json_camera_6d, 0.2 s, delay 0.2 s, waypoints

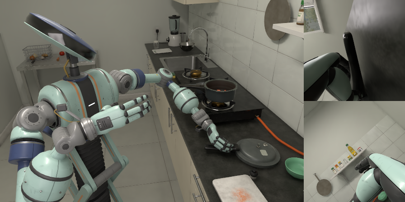R -68 3 768, 45 -38 81, 83 -14 -53, 96, tips 15 -12 123, 21 106 124, 4 106 125, -13 107 122. L 386 229 1244, 87 48 -9, 32 -42 85, 29, tips 16 -26 124, 22 -69 125, 5 -71 126, -12 -64 122. Camera 815, -5 -89 -45
{"right": {"position": [-0.068, 0.003, 0.768], "rotation": [-0.316, -0.914, -0.254, 0.834, -0.140, -0.533], "gripper": 0.096, "thumb": [0.015, -0.012, 0.123], "index": [0.021, 0.106, 0.124], "middle": [0.004, 0.106, 0.125], "ring": [-0.013, 0.107, 0.122]}, "left": {"position": [0.386, 0.229, 1.244], "rotation": [-0.375, 0.770, 0.516, 0.317, -0.416, 0.852], "gripper": 0.029, "thumb": [0.016, -0.026, 0.124], "index": [0.022, -0.069, 0.125], "middle": [0.005, -0.071, 0.126], "ring": [-0.012, -0.064, 0.122]}}

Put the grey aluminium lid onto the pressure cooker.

{"right": {"position": [-0.069, 0.003, 0.767], "rotation": [-0.317, -0.914, -0.253, 0.833, -0.141, -0.534], "gripper": 0.096, "thumb": [0.015, -0.012, 0.123], "index": [0.021, 0.106, 0.124], "middle": [0.004, 0.106, 0.125], "ring": [-0.013, 0.107, 0.122]}, "left": {"position": [0.384, 0.208, 1.232], "rotation": [-0.267, 0.823, 0.502, 0.308, -0.421, 0.853], "gripper": 0.014, "thumb": [0.020, -0.066, 0.105], "index": [0.020, -0.043, 0.115], "middle": [0.005, -0.056, 0.120], "ring": [-0.012, -0.064, 0.122]}}
